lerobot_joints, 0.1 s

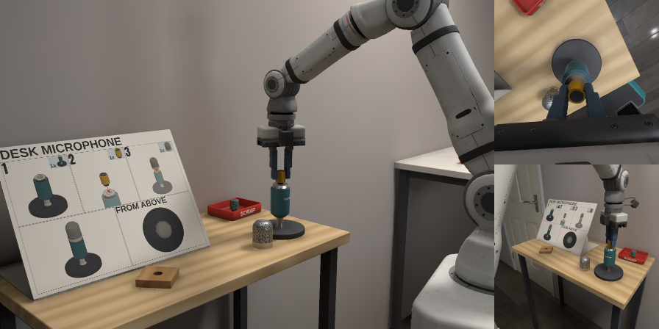R joints 11 23 99 0 58 -149, 576 -97 952, 0 0 -100, -66 -75 0, 23. Torso joints 417. Camera -43 1060 1236, 52 -83 -19, -85 -53 0
{"j1.pos": 10.7, "j2.pos": 23.0, "j3.pos": 99.1, "j4.pos": 0.1, "j5.pos": 57.9, "j6.pos": -149.4, "grip.pos": 21, "t1.pos": 416.9}

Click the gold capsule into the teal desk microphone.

{"j1.pos": 10.7, "j2.pos": 23.4, "j3.pos": 99.4, "j4.pos": 0.1, "j5.pos": 57.2, "j6.pos": -149.4, "grip.pos": 0, "t1.pos": 416.9}
